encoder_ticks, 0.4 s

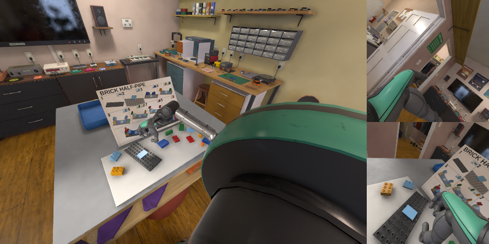R joints 5 43 3 109 53 -71 2, 474 -316 88, -2 14 -99, 98 21 0, 23, tips 17 20 107, 17 73 108, 6 43 74, -10 41 66, -22 39 60. L joints -24 12 80 143 95 -53 50, 281 449 426, 84 -54 -2, -53 -82 -22, 96, tips 15 12 123, 21 -106 124, 4 -106 125, -13 -107 122, -28 -104 102. Torso joints 325. Base. Head -51 36. Camera 77 -68 554, 48 -63 -62, -78 -63 4
2110,2532,2083,3286,2646,1240,2066,23,17,20,107,17,73,108,6,43,74,-10,41,66,-22,39,60,1781,2180,2962,3678,3128,1445,2617,96,15,12,123,21,-106,124,4,-106,125,-13,-107,122,-28,-104,102,325,0,0,2048,1467,2462

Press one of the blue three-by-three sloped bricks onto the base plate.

2068,2491,2125,3339,2528,1225,2260,23,16,21,107,17,73,108,6,44,73,-10,41,66,-21,39,60,1781,2181,2963,3678,3128,1445,2618,96,15,12,123,21,-106,124,4,-106,125,-13,-107,122,-28,-104,102,325,0,0,2048,1468,2462
